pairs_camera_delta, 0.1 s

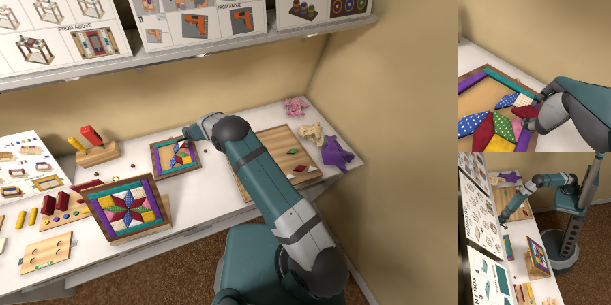R -235 -51 989, -23 60 76, -28 -79 54, 17, tips 15 23 124, 15 67 126, 7 44 66. Base. Head 9 56. Camera 864, 0 -56 -83

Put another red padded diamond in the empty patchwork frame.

position x=-27 y=+13 z=+7 rotation rx=+0.0 ry=-1.4 rz=-1.2 grip=-15 thumb thumb_x=+0 thumb_y=+7 thumb_z=-1 index index_x=+1 index_y=-6 index_z=-2 middle middle_x=+0 middle_y=+0 middle_z=+0 | base forward=+0 left=+0 turn_left=+0.0 | head pan=+0.1 tilt=+0.0
